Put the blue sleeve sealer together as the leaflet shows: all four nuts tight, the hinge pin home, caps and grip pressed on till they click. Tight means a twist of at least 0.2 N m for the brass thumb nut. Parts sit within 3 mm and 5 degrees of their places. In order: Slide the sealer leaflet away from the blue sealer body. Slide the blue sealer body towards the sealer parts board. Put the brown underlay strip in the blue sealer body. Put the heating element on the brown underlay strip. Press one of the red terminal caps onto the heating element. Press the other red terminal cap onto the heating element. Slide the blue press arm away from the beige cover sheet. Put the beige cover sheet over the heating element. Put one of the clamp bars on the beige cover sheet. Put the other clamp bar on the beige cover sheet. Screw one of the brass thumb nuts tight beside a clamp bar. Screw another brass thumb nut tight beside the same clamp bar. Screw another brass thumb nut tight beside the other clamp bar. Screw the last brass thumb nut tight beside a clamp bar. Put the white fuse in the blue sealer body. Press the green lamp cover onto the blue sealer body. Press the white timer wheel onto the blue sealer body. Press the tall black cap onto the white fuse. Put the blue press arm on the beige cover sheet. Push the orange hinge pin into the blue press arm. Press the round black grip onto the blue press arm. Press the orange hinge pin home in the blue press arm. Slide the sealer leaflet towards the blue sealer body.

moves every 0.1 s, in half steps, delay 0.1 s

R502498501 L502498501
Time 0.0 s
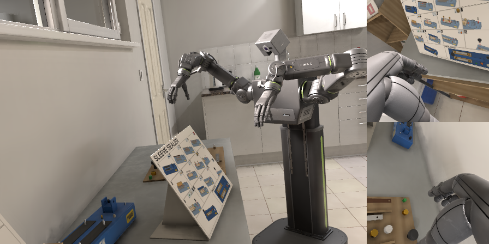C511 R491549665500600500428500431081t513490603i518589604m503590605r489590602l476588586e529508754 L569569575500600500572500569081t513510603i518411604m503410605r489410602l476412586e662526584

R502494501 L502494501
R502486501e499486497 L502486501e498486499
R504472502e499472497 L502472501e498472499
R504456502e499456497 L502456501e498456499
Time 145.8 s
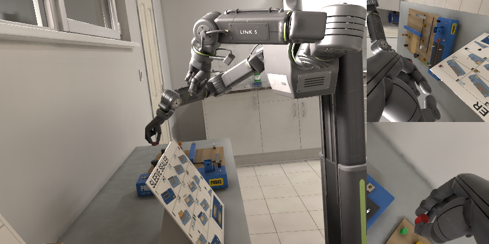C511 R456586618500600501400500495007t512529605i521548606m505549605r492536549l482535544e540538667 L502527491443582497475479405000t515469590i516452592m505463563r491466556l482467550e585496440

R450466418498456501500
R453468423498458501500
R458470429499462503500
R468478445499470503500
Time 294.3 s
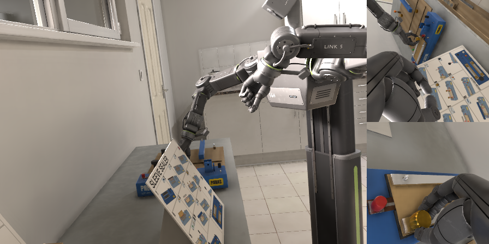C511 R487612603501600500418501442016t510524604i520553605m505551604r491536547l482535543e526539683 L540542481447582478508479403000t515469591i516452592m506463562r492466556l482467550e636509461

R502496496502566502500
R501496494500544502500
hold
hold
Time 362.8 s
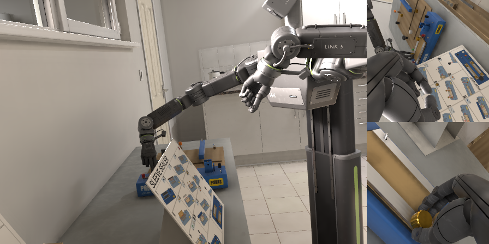C511 R455613604500600499515499401020t513521605i520554606m505554605r492533556l482533550e512544657 L540542480447582478508479403000t515469591i516452592m506463562r492466556l482467550e636509461

R504496502t501518495i499492498m500496497l501500498
Rt501516496r500500497
Ri499492498l501500498
Rr500500498
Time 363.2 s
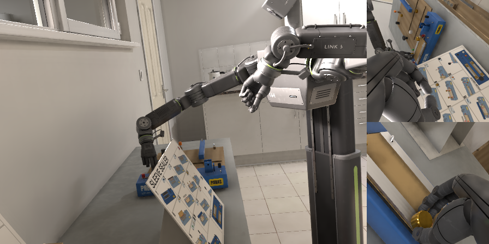C511 R455613604501600499518499402017t512523604i520553605m505552604r492533554l482533548e511545655 L540542481447582478508479403000t515469591i516452592m506463562r492466556l482467550e636509461

R504496500500504502500m500496499r500500498l500500498
R502498500500516502500r500500498l500500498
R502498502500542500500
R502498502502578500500r500500498l500500498
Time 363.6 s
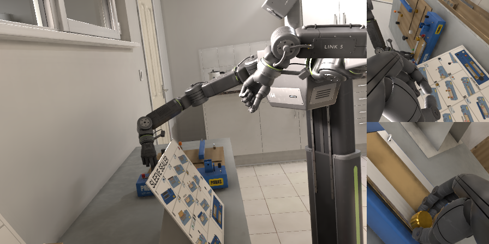C511 R455613604500600500513500401017t512523604i520553605m505552604r492533551l482533545e512544657 L540542481447582478508479403000t515469591i516452592m506463562r492466556l482467550e636509461

R502498502502602500500e524468572
R502498502500606502500
R502498502498598502500t504514496r499501498l500501499
R504498502496590500500
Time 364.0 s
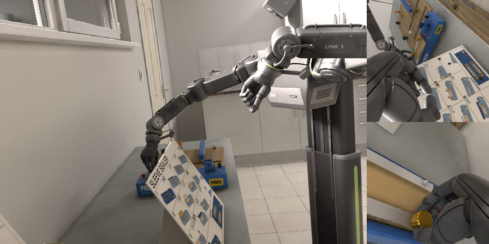C511 R455613604500600502458502409017t511523604i520553605m505553604r492533549l482533544e515540667 L541542481447582478508479403000t515469591i516452592m506463562r492466556l482467550e636509461

R504498500496588500500
R504498500498590500500
R502498500500600500500
R502498500500614502500t506514496i498491497r500501499l500501500
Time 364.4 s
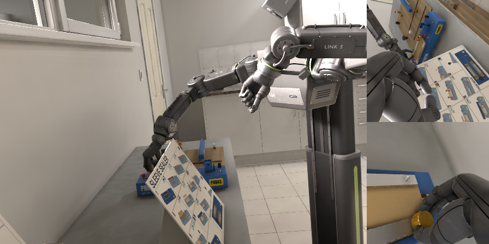C511 R455613604501600500418501443017t511524604i520553605m505553605r491534548l482534543e516536671 L540542481447582478508479403000t515469591i516452592m506463562r492466556l482467550e636509461

R502498500500626502500
R502498500500632502500e477534436
R502498500500586502500t502507498i499495499m500497499
R502498498502498502500t499500500i501500500m500501500r500499500l500499500
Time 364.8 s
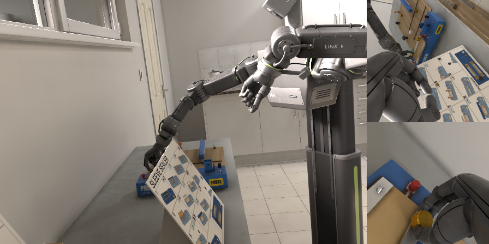C511 R455613604501600499401501512017t512524604i520553605m505553604r491535547l482535543e515542666 L540542481447582478508479403000t515469591i516452592m506463562r492466556l482467550e636509461

R502498498502418500500t499499500i500501500
R504498500502376498500t500499500i500502500m500502500
R504498502500372500500t500499500i500503500m500502500e510462537
R502498504498386500500t500498500i500503500m500502500
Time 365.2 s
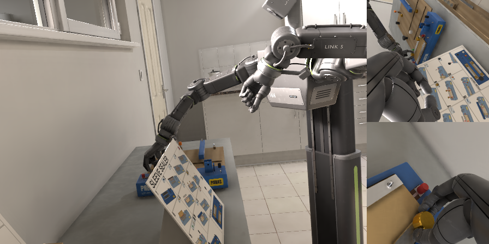C511 R455613604501600501404501471021t511522604i520555606m505556605r492534547l481534543e516540668 L540542481447582478508479403000t515469591i516452592m506463562r492466556l482467550e636509461

R498496504498402502500i500503500m500502500
R496496504498412502500
R496496502498414502500
R498496500498412500500t501499500i500501500r500500502l500500501
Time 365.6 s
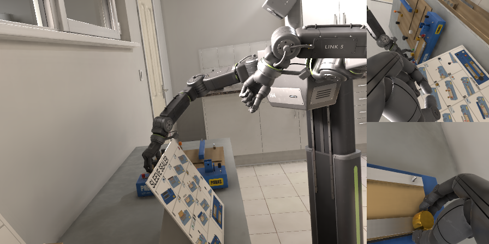C511 R455613604500600501438501422025t511520604i520558606m505558605r492534547l481534543e515535670 L540542480447582478508479403000t515469591i516452592m506463562r492466556l482467550e636509461

R502498498498404500500t502505500i500495500m500497500r500500508l501499507
R504498500498388500500t502506500i500494500m500496500
R504498498498400500500i500494500m500495500
R504498498498474500500t500499500i500499500m500495500
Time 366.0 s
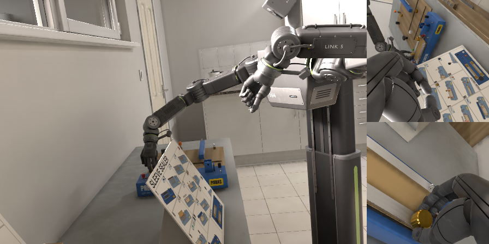C511 R455613604500600501492501400020t513523605i520555606m505555605r492534554l482533549e514541665 L540542481447582478508479403000t515469591i516452592m506463562r492466556l482467550e636509461

R502498500500554500500t500504499i500496499m500499500
R502498504502600500500t500512497i499494498m500498499r500500498l500500499
R504496504498606500500t501517495i499492497m500496497l500500498
R504498502498600500500t503516495m500494497r500500497
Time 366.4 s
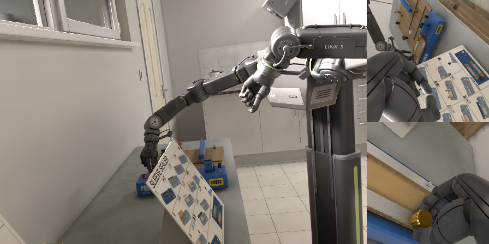C511 R454613604500600502468502405017t511524604i520554606m505553605r492534554l482533549e515541666 L540542481447582478508479403000t515469591i516452592m506463562r492466556l482467550e636509461

R504498498498594500500i498490497m499493497l501500498
R504496498498590500500t505514496r500500498l501501498
R504496498498594502500r500500498
R504496498498610504500r500500498l500500498
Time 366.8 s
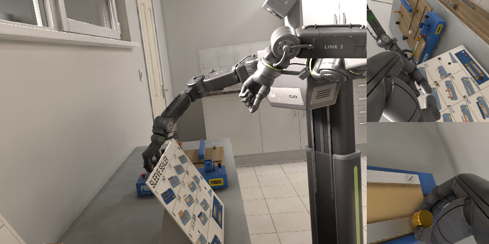C511 R455613604502600501422502437016t510525604i520554605m504553604r492534552l483533547e516536671 L540542481447582478508479403000t515469591i516452592m506463562r492466556l482467550e636509461

R502496498500626504500
R502496498500638504500r500500498l500500498
R500494498500614504500t504509497i499493498m500496498
R500496500500530504500t502502500i499499500m500498500r500500501l500500501e492506481
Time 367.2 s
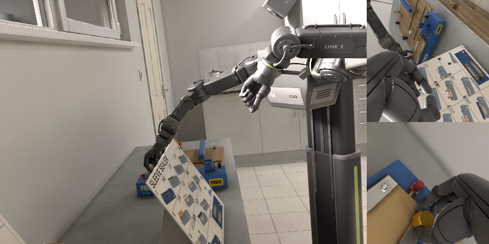C511 R455613604501600499400501505016t509525604i522553606m504554605r492534550l482533545e515542667 L541542480447582478508479403000t515469591i516452592m506463562r492466556l482467550e636509461

R498496504500444502500t503499500i498502500m500499499
R501496506500384500500t503499500i498504500m500500499
R502498504500370500500t502499500i499504500m500501499
R502498502500380502500t500498500i499503500m500502500e500460520
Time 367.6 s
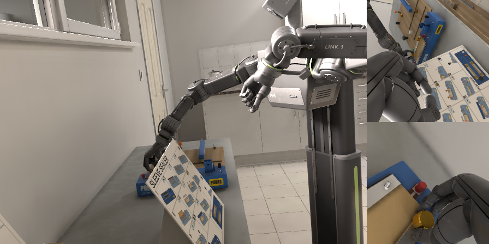C511 R455613604502600500403502477020t511523604i520556606m504555605r492534551l482533546e516541668 L541542481447582478508479403000t515469591i516452592m506463562r492466556l482467550e636509461

R500496500498396502500t500497500i500503500m501502500
R498496500498408502500m501502500
R496496500498412502500
R498496500498410502500i500501500r500500501e498536480
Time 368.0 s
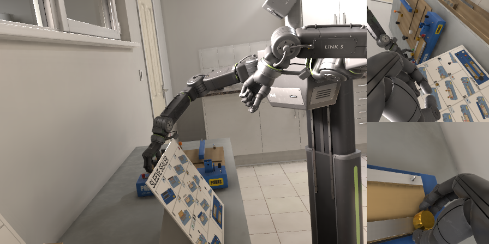C511 R455613604501600501435502424026t511520604i520559606m505558604r492534551l482533546e515535670 L540542480447582478508479403000t515469591i516452592m506463562r492466556l482467550e636509461

R500496500496404502500t502503501i500496500m501499501r500500505l500499504
R502496500496390500500t502505501i500494500m501497501
R504496498496382500500m500496501r500500503
R506496497496412500500t501506500i500495500m500495500
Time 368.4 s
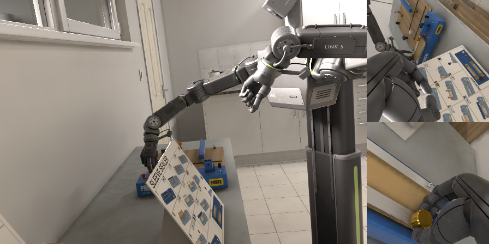C511 R455613604500600501488501401021t512522605i520556606m505557605r492534555l482532550e514542665 L540542481447582478508479403000t515469591i516452592m506463562r492466556l482467550e636509461

R504498498498452500500t500503499i500497499m500499499
Rt500510497i499496498m500498498r500500499l501501499
Rt500516495i499494498m500496498r500500497l501500498
Rt500519494i499493498m500494498
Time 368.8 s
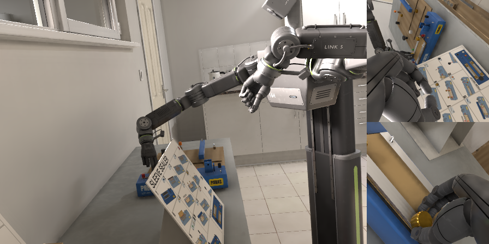C511 R455613604500600499518499402019t513523605i520554605m505554605r492534555l482533550e511545656 L540542481447582478508479403000t515469591i516452592m506463562r492466556l482467550e636509461

R502498500500502500500t500517495i499493498l501500498
R502498498500512500500r500500498l501500498
R502498500502528500500r500500498
R502498500502564500500r500500498l500500498
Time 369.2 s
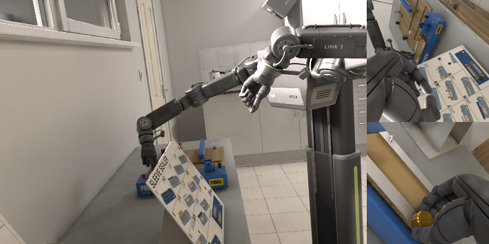C511 R455613604500600499515499401017t513523605i521553605m505554605r492534552l483533547e512545656 L540542481447582478508479403000t515469591i516452592m506463562r492466556l482467550e636509461

R500498500502596502500
R500498500500608502500r500500498l500500498e522462568
R500498502498604502500
R502498500496596500500
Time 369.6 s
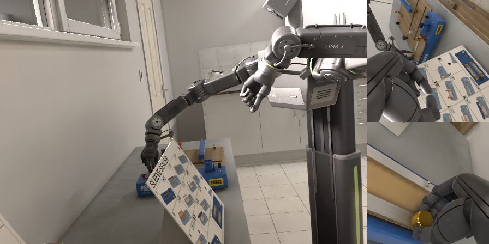C511 R455613604500600502463502407017t512524605i521553605m506554605r492533550l483533545e515542667 L541542481447582478508479403000t515469591i516452592m506463562r492466556l482467550e636509461

R502498500496592500500r500501498l500501499
R504498500498592500500
R502498500498598500500
R500498500500612500500t504516495i498493498r499501499l500501499
